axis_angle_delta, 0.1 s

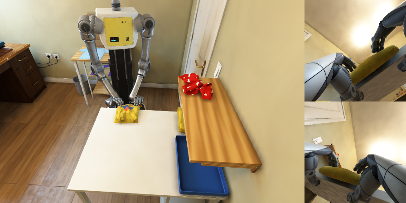R 454 -63 778, 92 38 -9, 8 3 100, 69, tips 12 8 134, 25 94 135, 6 93 135, -12 94 131. L 491 48 779, 97 -24 -9, -8 3 -100, 69, tips 12 -8 134, 25 -94 135, 6 -94 136, -11 -94 132. Base. Camera 1454 -113 1697, -72 22 -65, 26 96 4

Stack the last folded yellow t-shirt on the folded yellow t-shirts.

right position: 0.1 0.0 0.1; gripper: 6.5; thumb: 0.1 0.4 0.0; index: 0.0 -0.3 0.0; middle: 0.0 -0.3 0.0; ring: 0.0 -0.4 0.0
left position: 0.1 0.0 0.0; gripper: 6.5; thumb: 0.1 -0.3 0.0; index: 0.0 0.3 0.0; middle: 0.0 0.4 0.0; ring: 0.0 0.3 0.0
base: 0.0 0.0 0.0
